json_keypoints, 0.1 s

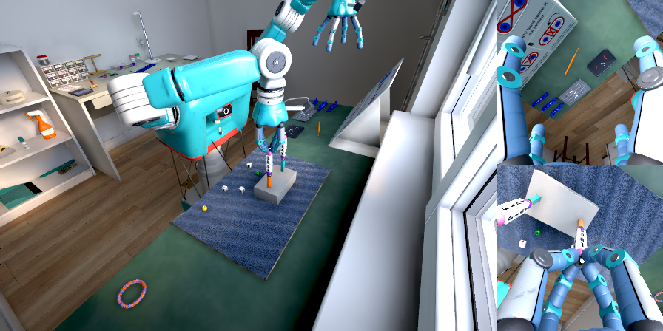R 511 -251 192, -1 0 -100, -25 -97 0, 8, tips 0 -11 123, 11 0 123, 0 11 123, -10 0 123. L 522 162 369, 0 0 -100, 0 -100 0, 126, tips 0 73 123, 73 0 123, 0 -73 123, -73 0 123. Base. Camera 767 -691 514, -48 64 -60, 82 57 -5
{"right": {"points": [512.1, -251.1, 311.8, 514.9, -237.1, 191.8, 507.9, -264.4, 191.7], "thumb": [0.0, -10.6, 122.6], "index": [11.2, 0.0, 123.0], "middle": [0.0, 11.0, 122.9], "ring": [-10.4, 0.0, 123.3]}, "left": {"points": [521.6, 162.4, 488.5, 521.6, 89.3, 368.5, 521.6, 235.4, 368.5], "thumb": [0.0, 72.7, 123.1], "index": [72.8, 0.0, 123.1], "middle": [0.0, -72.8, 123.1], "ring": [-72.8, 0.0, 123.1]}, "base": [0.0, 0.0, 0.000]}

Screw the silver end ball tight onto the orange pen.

{"right": {"points": [512.1, -251.0, 311.6, 518.2, -242.7, 191.6, 505.0, -257.8, 191.6], "thumb": [0.0, -3.3, 118.9], "index": [-0.8, 0.0, 116.5], "middle": [0.0, 0.1, 117.0], "ring": [1.8, 0.0, 116.9]}, "left": {"points": [521.5, 162.4, 488.4, 521.6, 89.3, 368.5, 521.6, 235.4, 368.4]}}
